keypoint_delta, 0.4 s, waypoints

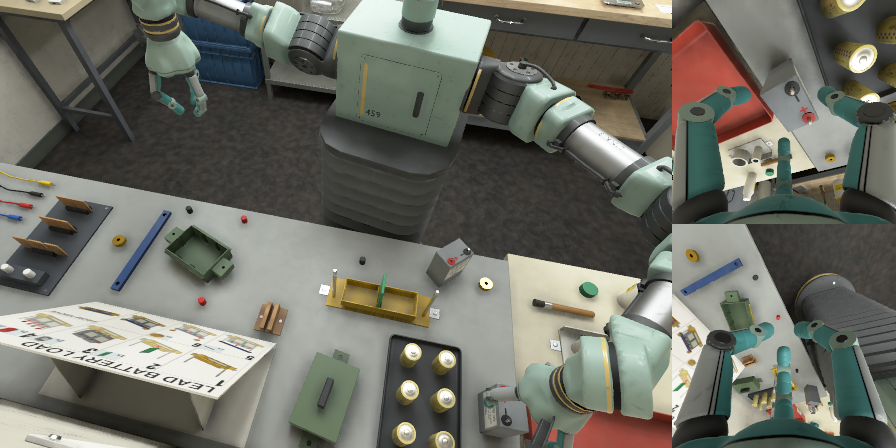R -292 478 631, 0 100 0, 93 0 38, 27, tips 0 -22 146, 19 11 147, -19 10 146. L 325 662 95, 1 100 0, -99 1 17, 84, tips 0 50 147, 43 -25 147, -44 -25 146. Base. Camera 776, 2 82 57, 100 -2 0

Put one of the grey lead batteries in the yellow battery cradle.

R500500500t500500500i500500499m500500500 L500534500496500501505500499t500499500i500500500m500500500
